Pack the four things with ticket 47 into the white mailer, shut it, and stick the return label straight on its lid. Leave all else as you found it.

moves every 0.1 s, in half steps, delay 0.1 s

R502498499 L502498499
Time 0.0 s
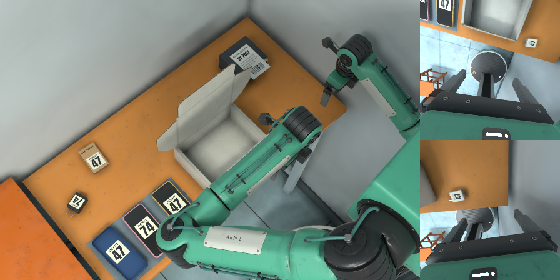C565 R609867460500600499568500573110e671845401 L561838391499600500569501573110e497803329

B500503498
B500510493
B501520486
B502530479
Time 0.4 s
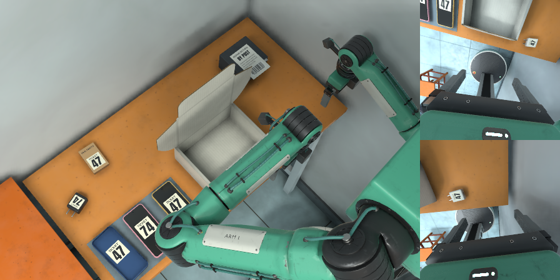C565 R609867459500600499569501572110e670845399 L561838391499600499570501572110e496803329

R495496492 B503540473
B503548467
B504554462
B505559459
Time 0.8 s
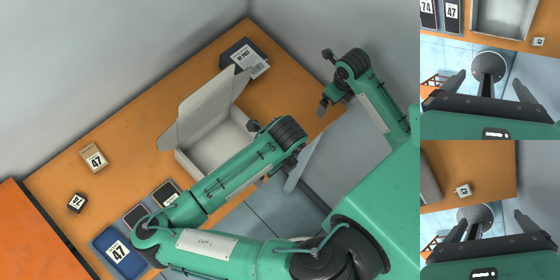C565 R605867448500600499575500566110e663845385 L551838384499600500576501565110e483802328

B505563456
L499500498 B506566454
B506567453
B506566454
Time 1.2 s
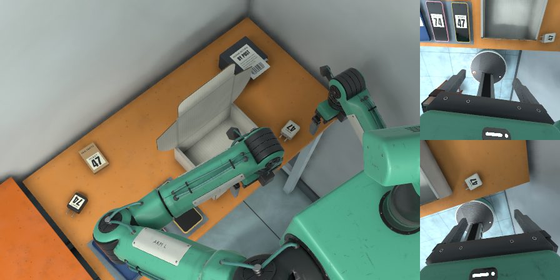C565 R599867432500600499584500555110e648845363 L537838377499600500584501554110e462803330

B505564455
B505561458
B504556461
B503549465
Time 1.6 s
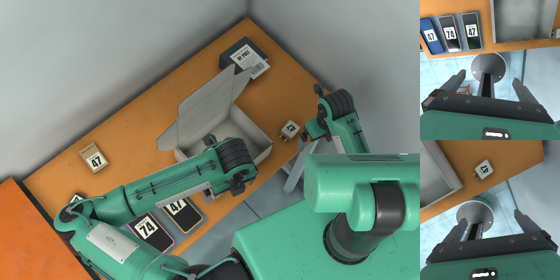C565 R590867418500600499590500543110e629845342 L521838371499600500591501542110e441803335

B503541471
B502532477
B501523484
B501513491
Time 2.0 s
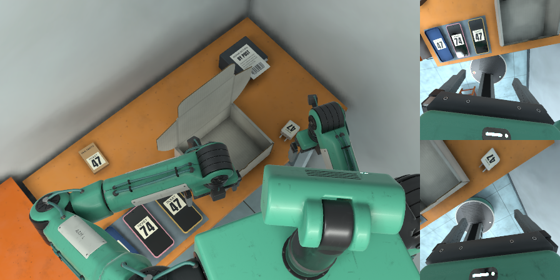C565 R584867409500600499593500536110e616845329 L511838368499600500594500535110e428803340

hold
hold
hold
hold
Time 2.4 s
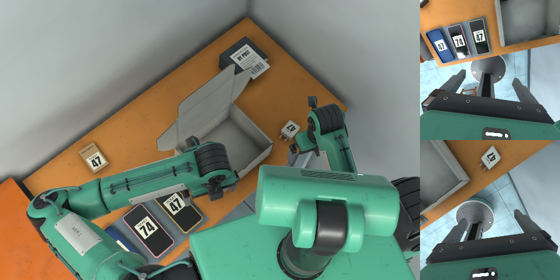C565 R584867409500600499594500535110e613845327 L511838368499600500594501534110e425803341

hold
hold
hold
hold
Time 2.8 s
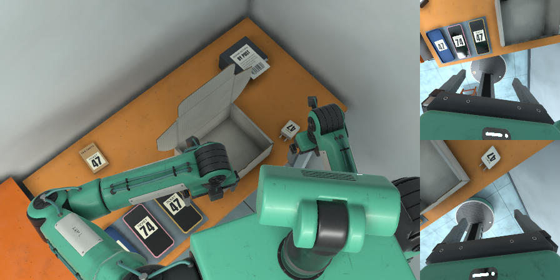C565 R584867409500600499594500535110e613845328 L511838368499600500594501534110e425803341

hold
L492520503500496500482e484482501
L480546506500490500500e475480490
L469568510500484500500e473500470
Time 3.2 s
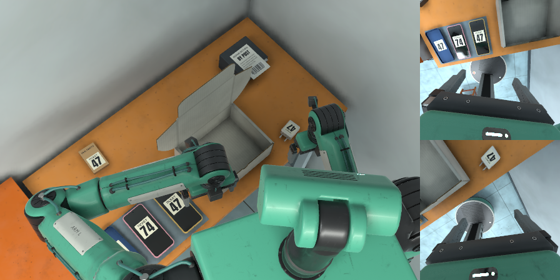C565 R584867409500600499594500535110e613845328 L510842369499600500593501536100e424801341

L464584514500482500500e479518456
L461592518502482499500e483522454
L460592519502480499500e488530448
L460592516502480499500e497534450
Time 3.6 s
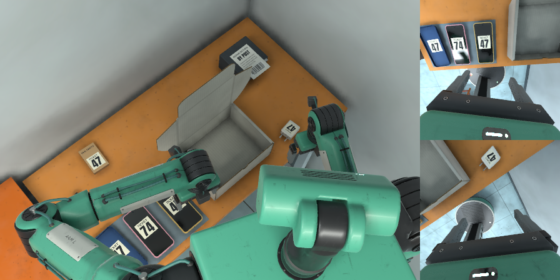C565 R584867409500600499594500535110e613845328 L501861373499600500588501548092e419803333

L460594516500480500500e500528460
L461592518500480500500e502522470
L463586516502480499500e504518476
L470568512503484501500
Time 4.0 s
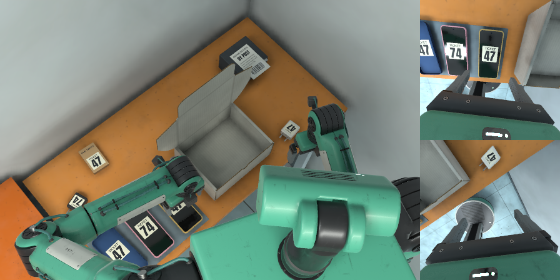C565 R584867409500600499594500535110e613845328 L493881377500600499579501561092e419810324

L481546507502490499500
L492524505
L497508502500498500500
hold
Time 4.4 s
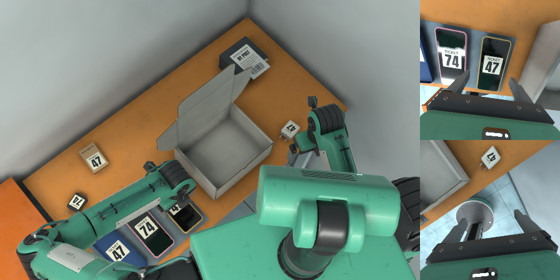C565 R584867409500600499594500535110e613845328 L489890379500600500575500566092e420812321

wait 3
L501498497
L501496494
hold
hold
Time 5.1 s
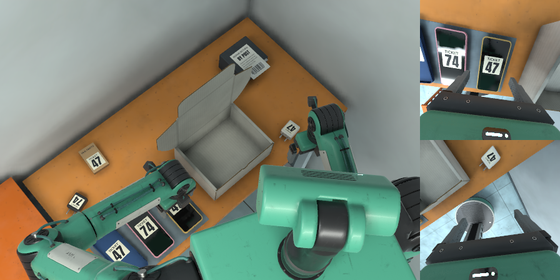C565 R584867409500600499594500535110e613845328 L489890379500600500575500567092e420812321

hold
L500526504501500502500
L499550510501498502500
L500554507
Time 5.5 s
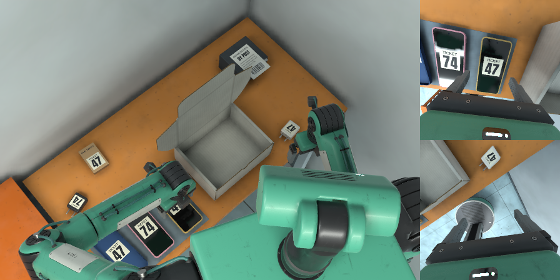C565 R584867409500600499594500535110e613845328 L489894379500600500574500567092e421813321

L500546504
L499528498
L501508497
L502500499
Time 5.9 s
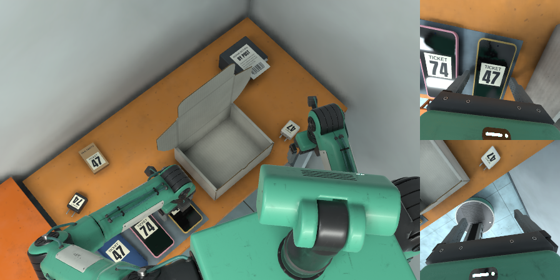C565 R584867409500600499594500535110e613845328 L488903380499600500574500567092e424817321

hold
hold
hold
L499498498500500500477
hold
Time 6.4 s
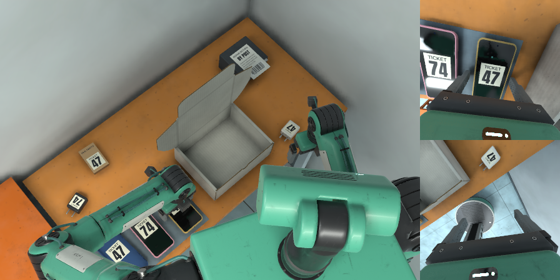C565 R584867409500600499594500535110e613845328 L488903381500600500574500567091e425817321

hold
L502498499
L502482499500502500500e493490507
L502452499500506500493e482478509
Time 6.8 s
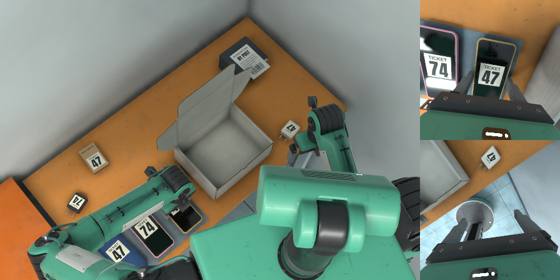C565 R584867409500600499594500535110e613845328 L488903380500600500574500567074e424817321

L499426498500518500504e473468513
L501410497500536500500e469458518
L507412503500548500500e475458528
L513428513500552500500e489462538
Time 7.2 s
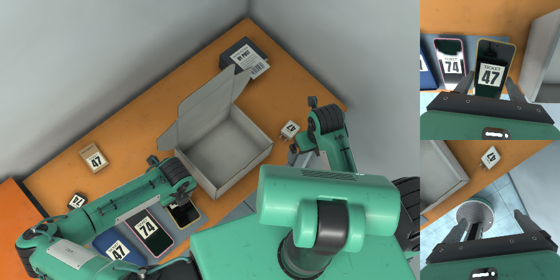C565 R584867409500600499594500535110e613845328 L489886381500600500586500551074e419810324

L524448527500554500500e505470549
L536462541500554500500e522478560
L544478550500552500500e535484566
L549488559501552502500e544486569
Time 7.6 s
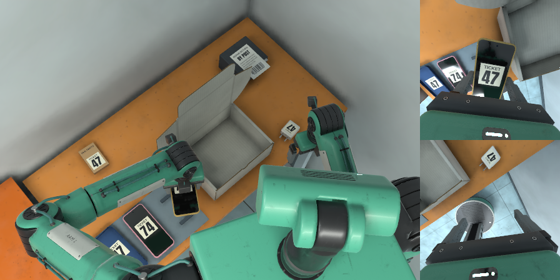C565 R584867409500600499594500535110e613845327 L495876388500600500599500513074e419803334

L553494561501552502500e551488569
L555498564502552499500e556488566
L555502564502552499500
L555502564502552499500
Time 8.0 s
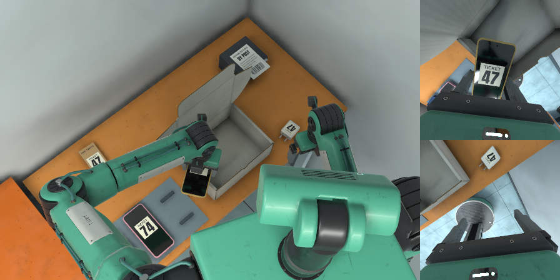C565 R584867409500600499594500535110e613845328 L505876400500600500598500478074e430801348

L555500564502552499500
L556500566501552502500
L550500560501548502500
L544500550502540499500
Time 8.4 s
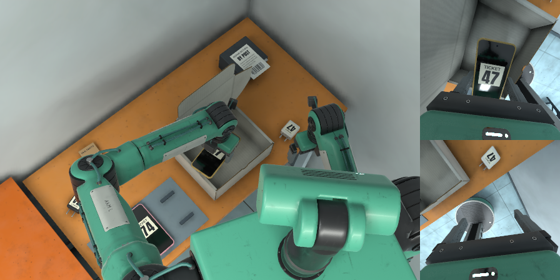C565 R584867409500600499594500535110e613845327 L519877417500600500578500438074e446798361

L528498532502526499500
L513498513502512499500
hold
hold
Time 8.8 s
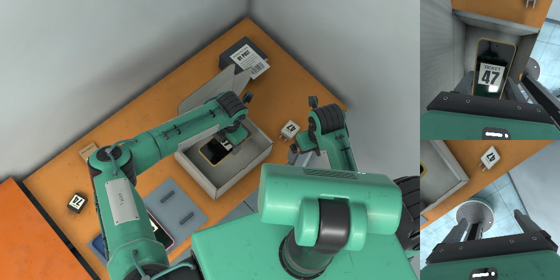C565 R584867409500600499594500535110e613845327 L524877423500600500567500426074e455797366

hold
L499496498
hold
L499496498500502500500
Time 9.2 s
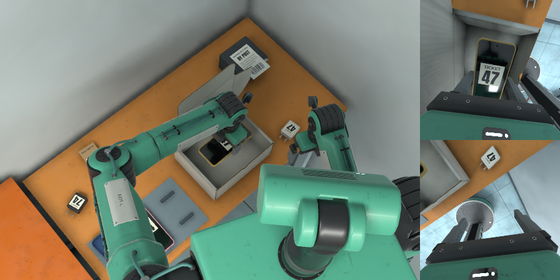C565 R584867409500600499594500535110e613845327 L524877423500600500567500426074e455797365

hold
hold
L500524496e513506501
L501550497
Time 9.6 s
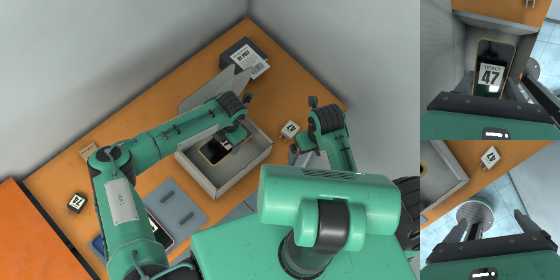C565 R584867409500600499594500535110e613845327 L524878423500600500567500425074e455797366

L499570498
L500576500501498502500
L501576497
L500570496
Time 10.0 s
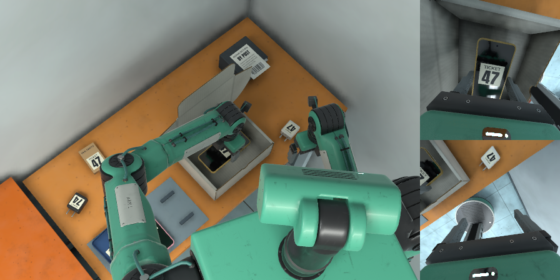C565 R584867409500600499594500535110e613845327 L524894423500600500567500426074e461802364

L498554497
L499534498
L499514498
hold
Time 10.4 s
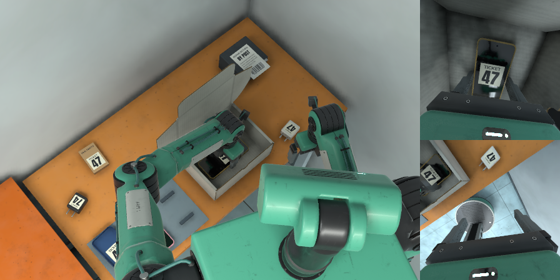C565 R584867409500600499594500535110e613845327 L524904423499600500567500426074e468808361

hold
L499498498
hold
hold
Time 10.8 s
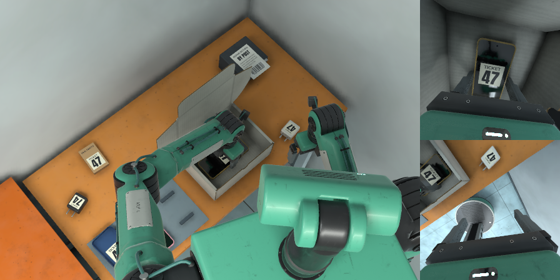C565 R584867409500600499594500535110e613845327 L524904423499600500567500426074e469808361

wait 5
L499496498500500500521
L499498498
hold
hold
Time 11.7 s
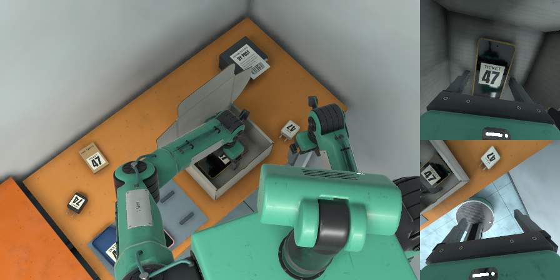C565 R584867409500600499594500535110e613845327 L524904423499600500567500426095e469808361

L500498496
L500482496
L499458498500498500500
L499430498502488499500
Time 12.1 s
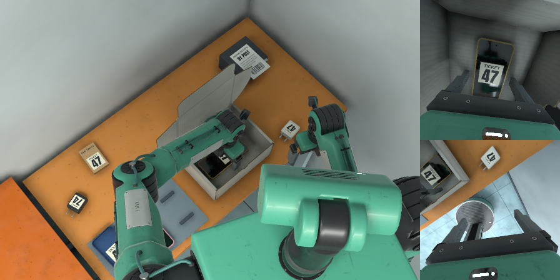C565 R584867409500600499594500535110e613845327 L524903423499600500567500426095e468807361

L498406497500476500500
L493396493500466500500e452464510
L486404483500460500500e447468503
L467426464499456498500e435482487
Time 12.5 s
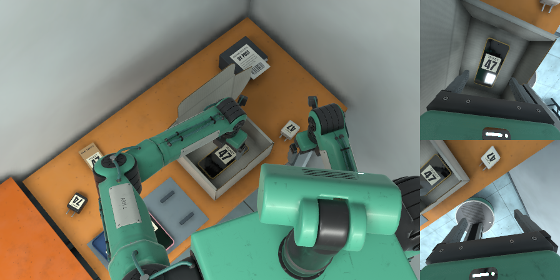C565 R584867409500600499594500535110e613845327 L523882422499600501581501441095e458801363

L447454443497454499500
L430480428498454501500
L421504417500458500500
L419516414499458498500
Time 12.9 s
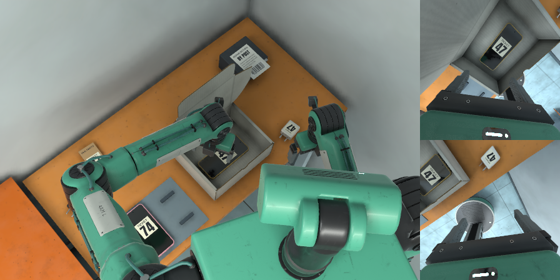C565 R584867409500600499594500535110e613845327 L513874412499600500595501467095e441800357

L421520413499458498500e422512422
L422520415500460500500
L422520415498460501500
L422520415497458499500
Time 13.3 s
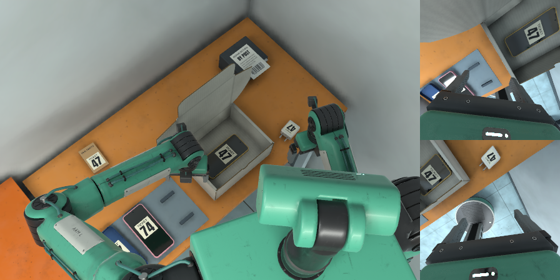C565 R584867409500600499594500535110e613845327 L493878392500600501600500502095e423803339

L422518415500458500500
L422518415500458500500e444488408
L423520416500458500500
L421520417498460501500
